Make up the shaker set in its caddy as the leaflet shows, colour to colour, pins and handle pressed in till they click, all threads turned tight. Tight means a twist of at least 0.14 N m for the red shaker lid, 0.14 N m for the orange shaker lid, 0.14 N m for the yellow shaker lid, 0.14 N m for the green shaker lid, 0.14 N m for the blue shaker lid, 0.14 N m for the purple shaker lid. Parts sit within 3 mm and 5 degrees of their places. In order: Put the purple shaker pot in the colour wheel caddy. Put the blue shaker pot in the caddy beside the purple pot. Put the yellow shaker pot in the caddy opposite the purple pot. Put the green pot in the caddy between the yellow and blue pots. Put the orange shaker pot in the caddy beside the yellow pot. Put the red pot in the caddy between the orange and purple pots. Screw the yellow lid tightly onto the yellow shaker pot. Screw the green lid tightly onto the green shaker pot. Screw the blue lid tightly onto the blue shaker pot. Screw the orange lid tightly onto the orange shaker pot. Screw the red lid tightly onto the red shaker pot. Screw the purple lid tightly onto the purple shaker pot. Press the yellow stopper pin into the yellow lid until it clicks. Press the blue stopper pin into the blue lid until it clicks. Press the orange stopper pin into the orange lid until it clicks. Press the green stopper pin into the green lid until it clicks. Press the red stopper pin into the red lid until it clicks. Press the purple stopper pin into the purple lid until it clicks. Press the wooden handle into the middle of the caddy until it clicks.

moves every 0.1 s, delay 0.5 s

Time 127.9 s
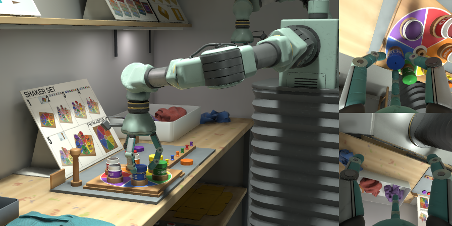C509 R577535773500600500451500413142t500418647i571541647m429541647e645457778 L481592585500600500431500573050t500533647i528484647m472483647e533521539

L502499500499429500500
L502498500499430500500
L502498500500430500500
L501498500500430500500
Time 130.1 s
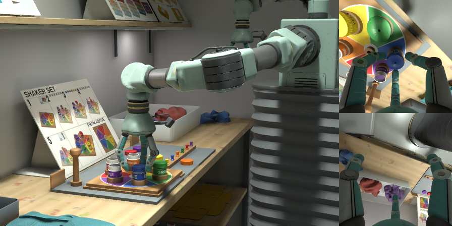C509 R577535773500600500451500413142t500418647i571541647m429541647e645457778 L481592585500600500574500433048t500532647i527484647m472484647e534523539

L502505501500520500500t500480491i474515485m524514487
L502505501500538500500t500485494i480512490m518510491
L502504501500555500500t500485494i480512490m519510491
L502503500500567500500t500482492i477513488m523512488
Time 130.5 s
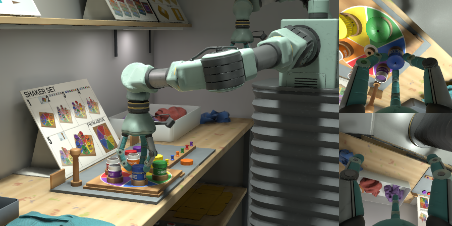C509 R577535773500600500451500413142t500418647i571541647m429541647e645457778 L481592585500600500572500430039t500527647i524486648m476486647e534523539

L501503500500571500500t500480491i474515486m526513486
L501503500500572500500t500479490i473516485m527514485
L502503501500573500500i473516484
L502503501500573500500
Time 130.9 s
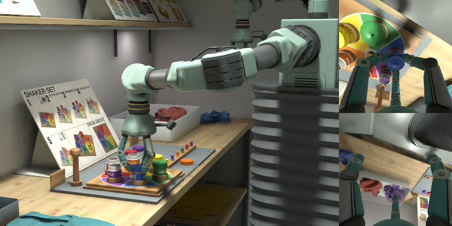C509 R577535773500600500451500413142t500418647i571541647m429541647e645457778 L481593585500600500555500417035t500525646i522487646m477488646e534523539

L502503501500573500500t500479490m528514484
L502503501500572499500
L502503501500572499500
L502504501500572499500
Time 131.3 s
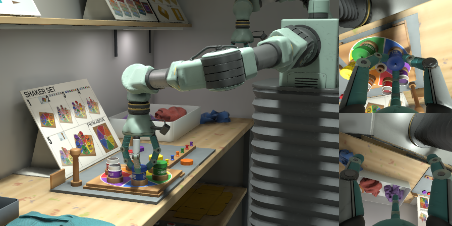C509 R577535773500600500451500413142t500418647i571541647m429541647e645457778 L481593585500600500479500402035t500525646i522488646m477488646e533522539

L503504501500573500500t500478490i471516483m528515484
L503506501500573500500
L504508501500573500500
L504510501500572499500
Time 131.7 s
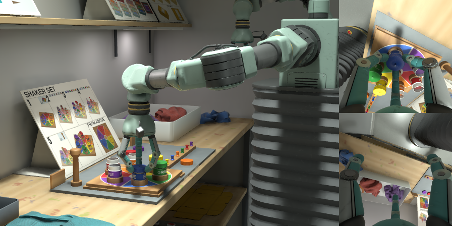C509 R577535773500600500451500413142t500418647i571541647m429541647e645457778 L481593585500600500412500452035t500525646i522488646m477487646e533522539

L504511501500571499500
L504511500500562498500
L504511499500552498500
L503511499500541498500
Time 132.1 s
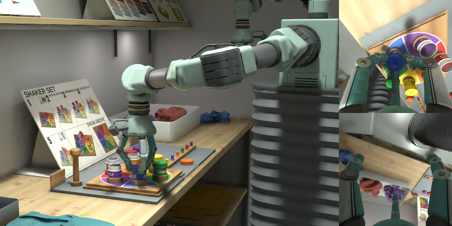C509 R577535773500600500451500413142t500418647i571541647m429541647e645457778 L481593585499600500406499534035t500525646i522488646m478487646e533521539

L503511498500535499500
L503510498500531499500
L503510498500530499500
L503510498500529499500t500477489i471517482m529516483
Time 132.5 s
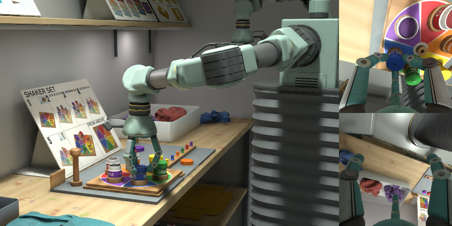C509 R577535774500600500450500413142t500418647i571541647m429541647e645457778 L481594585499600500460499592035t500525646i522488646m478487645e533521539

L502510497499528499500
L502510497499523499500
L502510497499517499500i471518482m530516483
L502510498500512499500
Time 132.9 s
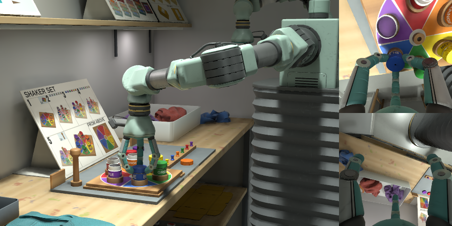C509 R577535774500600500450500413142t500418647i571541647m429541647e645457778 L481594585499600500504500600035t500525646i521487645m477487645e533521539

L502510498500511499500t500476488i470518481m531516482
L501510497500510499500
L501510497500510499500
L501510497500510499500
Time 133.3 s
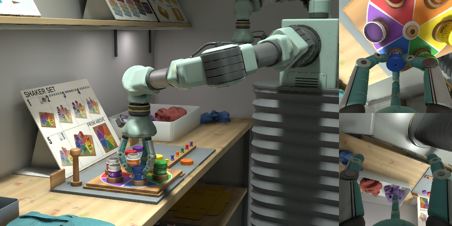C509 R577535774500600500450500413142t500418647i571541647m429541647e645457778 L481594585499600500535500594035t500525645i521487645m476488645e533520539

L501510498499510499500t500475488m532517481
L501510498499510499500i469519480
L501510498499510499500t500475487m533517480
L501510497500510499500
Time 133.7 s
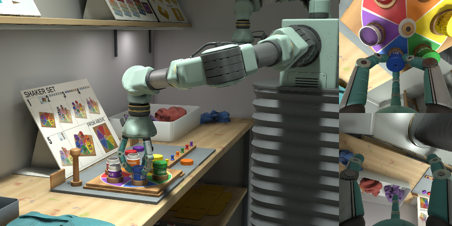C509 R577535774500600500451500413142t500418647i571541647m429541647e645457778 L481594585499600500547500588034t500525645i521487645m476488645e533520539

L501510497500510500500
L501510497500510500500
L502510498500510500500
L501510498500510499500
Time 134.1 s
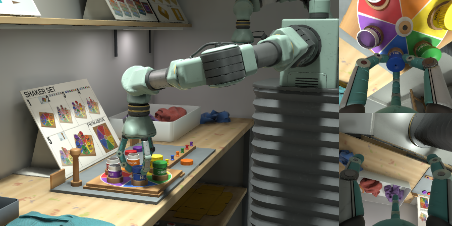C509 R577535774500600500451500413142t500418647i571541647m429541647e645457778 L481594585500600500557500582034t500525645i520487645m476489645e533521539

L501510498500510499500t500473487i469519479m535516479
L501510497500511499500
L501510497500512499500
L500510497500517499500
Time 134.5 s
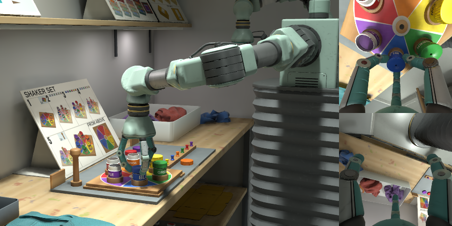C509 R577535774500600500451500413142t500418647i571541647m429541647e645457778 L480594585499600500566500575034t500525645i519487645m475490645e533521539

L500510498499521500500
L500510498499521500500
L500510498500517500500
L499510498500513499500
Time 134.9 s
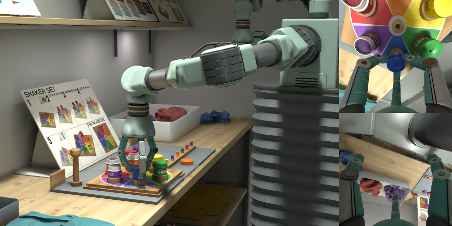C509 R577535774500600500451500413142t500418647i571541647m429541647e645457778 L480594585499600500574500568034t500525645i519487644m475490645e533521539

L499510497500511499500
L499510498500510500500
L499510498500511500500
L499510498500516500500
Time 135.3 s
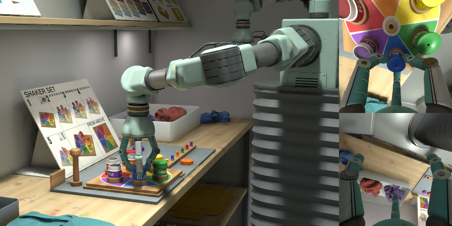C509 R577535774500600500450500413142t500418647i571541647m429541647e645457778 L480594585499600500586501551034t500525645i518487644m474490645e532521540

L499510498500521500500
L499510498500518500500
hold
hold
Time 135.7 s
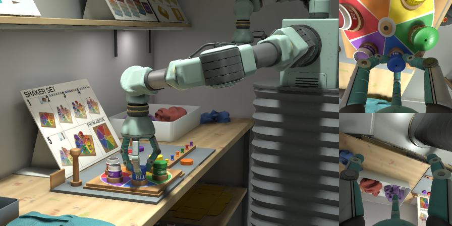C509 R577535774500600500451500413142t500418647i571541647m429541647e645457778 L480594585500600500592500539034t500525645i518487644m474491645e532521540

hold
L499500498500500500500
hold
hold
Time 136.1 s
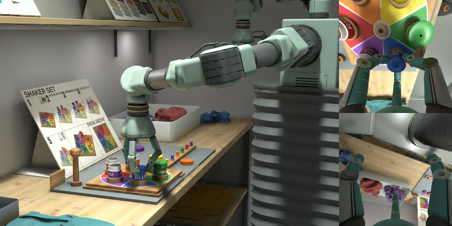C509 R577535774500600500451500413142t500418647i571541647m429541647e645457778 L480594585500600500598500520034t500526645i517487644m473491645e532521540

hold
L500502499
L500501499t500484494i483511491m521509491
L502500499500498500500t500499500i498501500m502501500
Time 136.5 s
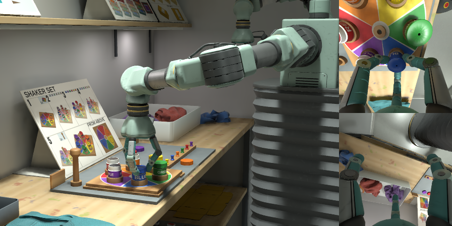C509 R577535774500600500451500413142t500418647i571541647m429541647e645457778 L480594585500600500598500518035t500526646i517487644m473491645e532521540

L502499500t500501500i501500500m499500500
Lt500502500i502499500m498499500
Lt500503499i502498499m498499499
L502499500t500505500i507496500m496496500
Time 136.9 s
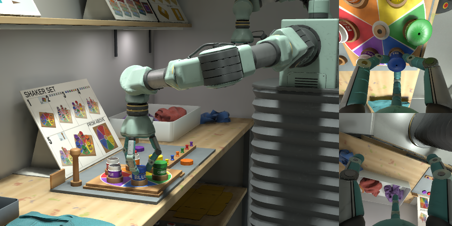C509 R577535773500600500451500413142t500418647i571541647m429541647e645457778 L480594585500600500598500518034t500526646i518488644m474491645e532521540

L503494500t500506500i508496501m497494501
L503487501500499501500t500504500i508497501m499495501
L504480505500493501500t500502500i505499501
L507477512500483501500m501498500
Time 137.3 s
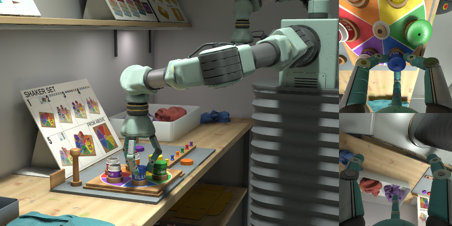C509 R577535773500600500451500413142t500418647i571541647m429541647e645457778 L480594585500600500598500519039t500529646i520487645m472490646e532521540

L513477523500468500500
L520482535500453500500
L525488545500442500500
L527494549500437500500
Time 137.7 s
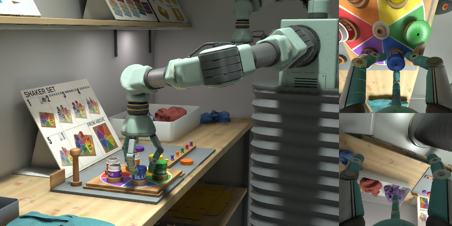C509 R577535773500600500451500413142t500418647i571541647m429541647e645457778 L481593585500600500598500520052t500535646i527483646m469485646e532520539

L528497550500436500500
L528500550500435500500
L529503551500434500500e480535530
L529504553500432500500
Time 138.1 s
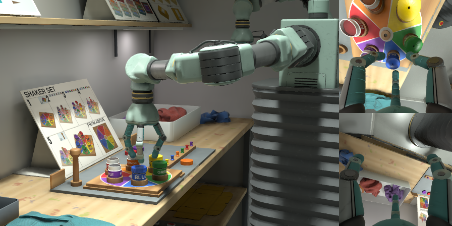C509 R577535773500600500451500413142t500418647i571541647m429541647e645457778 L484586592500600500587500549053t500535646i530483646m470483646e532520540

L530506554500431500500
L530506554500430500500
L530507553500430500500
L528508550500432500500e488542552
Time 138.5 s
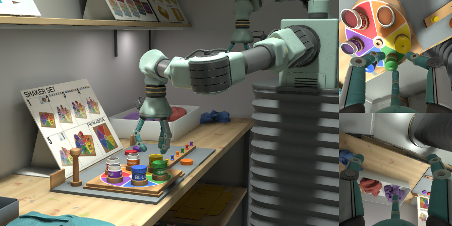C509 R577535773500600500450500413142t500418647i571541647m429541647e645457778 L493584609500600499531501595054t500535646i530483646m470483646e526526547

L526509546500435500500e490534549
L523511539500436500500e492523541
L519513533500435501500e492512533
L515514526500435501500e494508524
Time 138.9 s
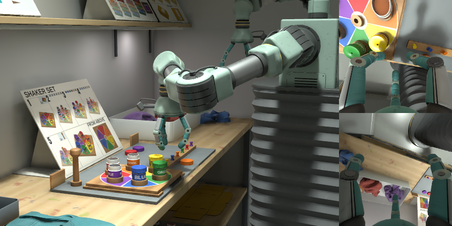C509 R577535773500600500451500413142t500418647i571541647m429541647e645457778 L503587627500600499452501588054t500535646i530483646m470483646e519540560

L511514518500435500500e497507517
L507512510501444500500e500506509
L503508504501457500500e501504504
L501505501500474500500e501503502
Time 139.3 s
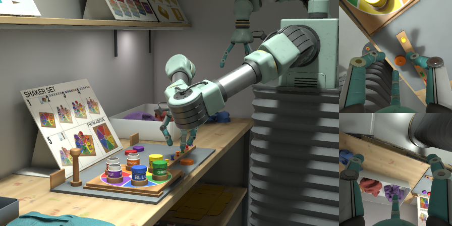C509 R577535773500600500451500413142t500418647i571541647m429541647e645457778 L512590644501600500404501528054t500535646i530483646m470483646e515551577

L501502500500487500500e500501501
hold
hold
hold
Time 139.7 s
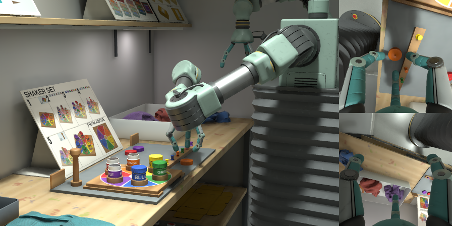C509 R577535774500600500451500413142t500418647i571541647m429541647e645457778 L516595651500600500411500455054t500535646i530483646m470483646e513554583

L501505499
L501513499e501501498
L501520499e502501497
L501521499e501500497
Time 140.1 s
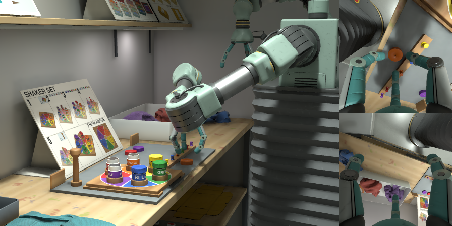C509 R577535773500600500451500413142t500418647i571541647m429541647e645457778 L516597652500600500424500435054t500535646i530483646m470483646e514554584

L501517499e501500498
L501512499e500500499
Le500499500
L500501500
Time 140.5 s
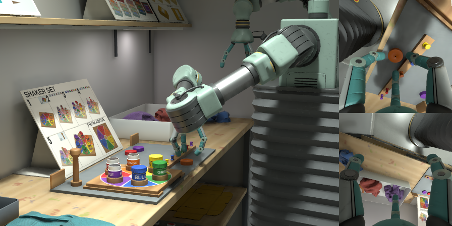C509 R577535773500600500451500413142t500418647i571541647m429541647e645457778 L516599652500600500424500435054t500535646i530483646m470483646e514555583

hold
hold
hold
Lt500497500i498502500m503502500
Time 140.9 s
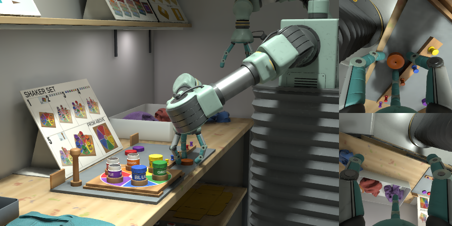C509 R577535773500600500451500413142t500418647i571541647m429541647e645457778 L516605652500600500424500435054t500535646i530483646m470483646e514555582

Lt500489500i491505500m510506500
hold
Lt500498500i499500500m501500500
Lt500497499i495503498m505503498
Lt500492496i489507495m512507494
L501498499t500488495i484509493m516509492
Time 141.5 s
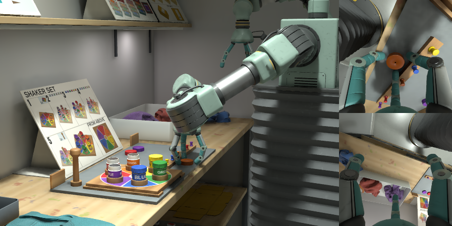C509 R577535773500600500451500413142t500418647i571541647m429541647e645457778 L516606652500600500424500435053t500534646i529483646m470483646e514555582

L500491499500498500500m515508494e495492501
L498481497500495500500m514508494e491483499
L487468490500485500500e488470492
L475459481500473500500e490465483
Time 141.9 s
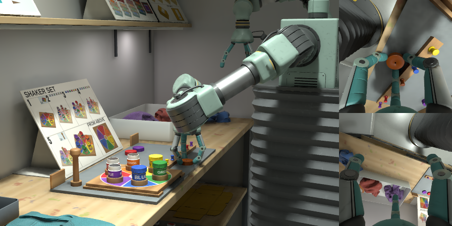C509 R577535773500600500451500413142t500418647i571541647m429541647e645457778 L516605652500600500424500435040t500528646i524486646m476486646e514555582

L459459470500458500500i486508494m514509494e497470474
L449466462500449500500e502473470
L441476457500443500500e506479469
L439482455500442500500
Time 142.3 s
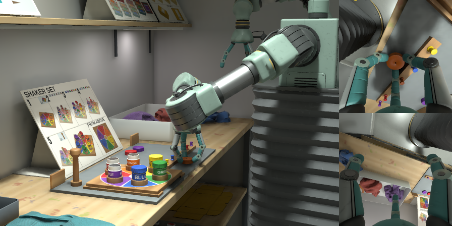C509 R577535773500600500451500413142t500418647i571541647m429541647e645457778 L516603652500600500425500434036t500526645i523487645m478487646e513552582

L441488457500442500500
L446492460500442500500
L456497467500443500500
L466502475500446501500
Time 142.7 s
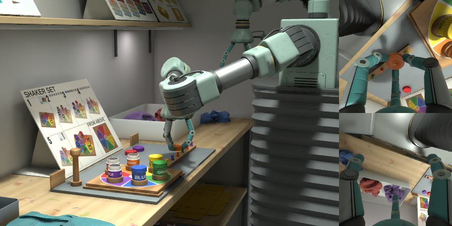C509 R577535774500600500451500413142t500418647i571541647m429541647e645457778 L504591643500600500458500409036t500526645i522487645m477487646e511542574

L480505484499457501500
L490506492499470501500
L497503497500484501500
hold
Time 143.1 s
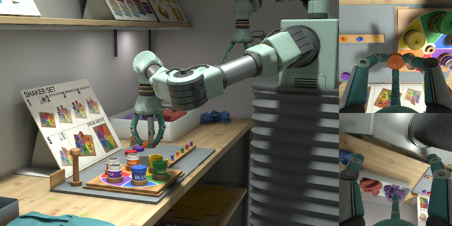C509 R577535773500600500450500413142t500418647i571541647m429541647e645457778 L483586629501600500526500403036t500526645i522487645m477487646e514537566

L501499500
hold
hold
hold
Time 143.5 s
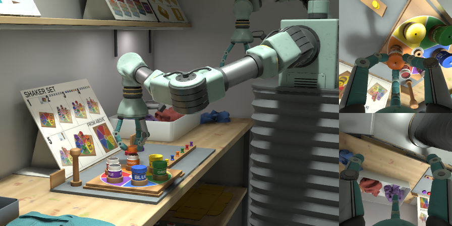C509 R577535773500600500451500413142t500418647i571541647m429541647e645457778 L474587622500600500573500431036t500526645i522487645m477487646e515539565

hold
hold
hold
L501500500
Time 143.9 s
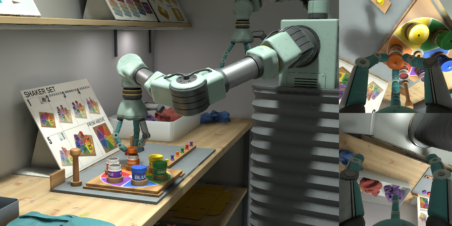C509 R577535773500600500451500413142t500418647i571541647m429541647e645457778 L474588622500600500577501436036t500526645i522487645m477487646e515540565

L501502500
L501504500
L501505500
L501505500
L501504500
L501504500
L501504499
L502504499
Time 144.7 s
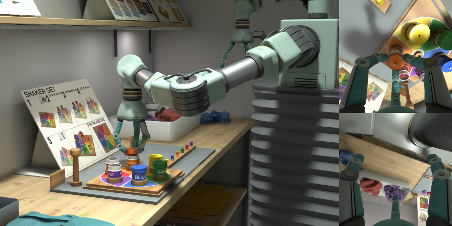C509 R577535773500600500451500413142t500418647i571541647m429541647e645457778 L474589622500600500577501436036t500526645i522487645m477487646e515541565

L501504499
L501504500499500499500
L501499500500500500500
hold
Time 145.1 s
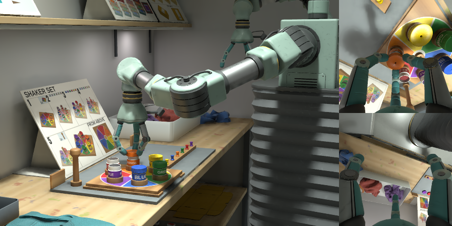C509 R577535773500600500451500413142t500418647i571541647m429541647e645457778 L474591622500600500577501436036t500526645i522487645m477487646e516542566

hold
hold
hold
hold
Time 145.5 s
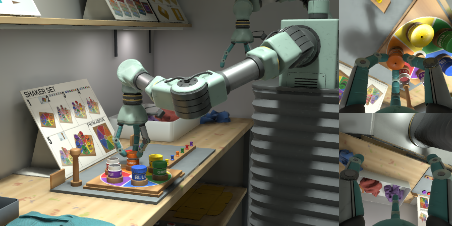C509 R577535773500600500451500413142t500418647i571541647m429541647e645457778 L474592622500600500577501436036t500526645i522487645m477487646e516542566

L502502499499511499500t500486495i483510492m518511492
L502505499499524499500t500478490i473516484m528517483
L502505499500543500500t500474487i470519480m531519479
L501505499500557500500m532518479
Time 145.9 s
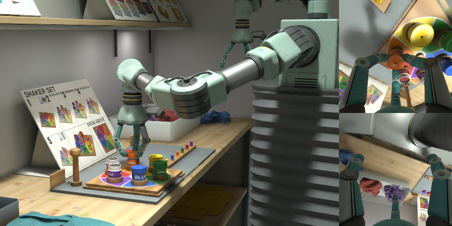C509 R577535773500600500451500413142t500418647i571541647m429541647e645457778 L474592622499600500576501436036t500526645i522487645m477487646e516542566

L501504499500567500500
L501504499500570499500
L501504499500571499500m531518480
L501504499500571500500
L501504499500571500500
